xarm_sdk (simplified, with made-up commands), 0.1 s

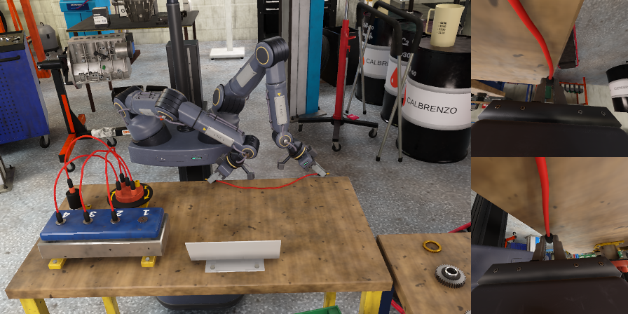R 287 130 26, -22 -67 -71, 95 -32 1, 13. L 269 557 28, -3 69 -72, -100 -5 0, 13. Base. Camera 1620 276 865, -87 -3 -49, -1 100 -5
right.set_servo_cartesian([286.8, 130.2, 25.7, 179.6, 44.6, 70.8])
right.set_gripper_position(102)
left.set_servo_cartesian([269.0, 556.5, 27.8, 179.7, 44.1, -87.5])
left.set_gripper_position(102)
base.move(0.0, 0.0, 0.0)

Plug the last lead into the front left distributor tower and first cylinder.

right.set_servo_cartesian([291.9, 121.1, 43.5, 175.4, 41.4, 64.6])
right.set_gripper_position(2)
left.set_servo_cartesian([286.5, 528.2, 45.8, 180.1, 40.2, -87.3])
left.set_gripper_position(2)
base.move(-0.1, 0.0, 0.0)
